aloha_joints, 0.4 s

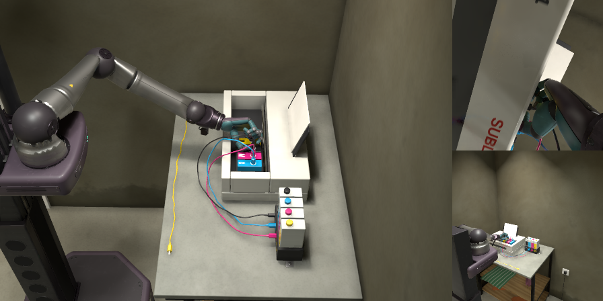R joints -71 98 -58 74 -58 23 77, 670 211 143, 54 -78 -33, 83 55 6, 13, tips 18 27 107, 17 67 108, 6 44 74, -10 41 65, -22 40 58. Torso joints 844. Base. Camera 563 -1030 1448, 1 69 -73, 100 -1 0
[-1.239, 1.714, -1.014, 1.286, -1.009, 0.399, 1.338, 0.14, 0.018, 0.027, 0.107, 0.017, 0.067, 0.108, 0.006, 0.044, 0.074, -0.010, 0.041, 0.065, -0.022, 0.040, 0.058, 0.844, 0.000, 0.000, 0.000]

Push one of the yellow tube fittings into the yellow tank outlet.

[-1.260, 1.675, -0.974, 1.278, -0.989, 0.449, 1.283, 0.14, 0.018, 0.027, 0.107, 0.017, 0.067, 0.108, 0.006, 0.044, 0.074, -0.010, 0.040, 0.065, -0.021, 0.039, 0.059, 0.844, 0.000, 0.000, 0.000]
